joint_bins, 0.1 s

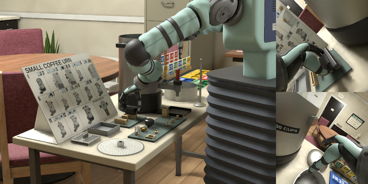R joints 56 49 -60 106 51 -52 74, 528 -62 230, 13 33 -93, 90 35 25, 81, tips 13 -10 103, 18 89 104, 3 90 105. L joints 28 60 -60 113 35 -81 114, 413 288 51, 0 0 -100, -94 -34 0, 52, tips 12 -7 105, 20 -72 106, 6 -71 105. Torso joints 309. Base. Camera -904 1415 548, 73 -64 -24, -66 -75 0

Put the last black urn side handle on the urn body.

128 128 128 128 128 128 128 255 128 128 128 128 128 128 128 128 128 128 128 128 128 128 128 128 137 128 127 128 128 129 128 128 129 128 128 128 128 128
